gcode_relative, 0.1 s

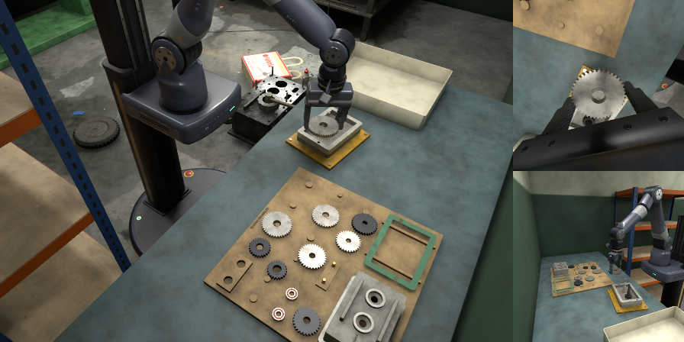R 495 91 152, 0 -1 -100, -83 -56 1, 83. Base. Camera 800 -662 811, -39 56 -73, 82 58 0

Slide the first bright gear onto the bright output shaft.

G91 G1 X-6.0 Y20.5 Z5.9 A0.0 B-0.2 C0.2 S73.1
